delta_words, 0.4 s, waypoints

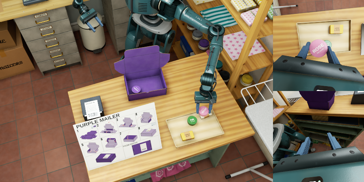R -303 1425 1422, 61 50 -61, -70 -1 -71, 58. L 325 1438 784, 1 94 -35, -100 2 2, 55. Base. Camera 2442, -3 84 54, 100 3 0

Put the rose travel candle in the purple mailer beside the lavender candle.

R right 0 tipaway 0 L left 115 away 89 tipaway 1 cw 28 tipleft 1 close 5 B500500500
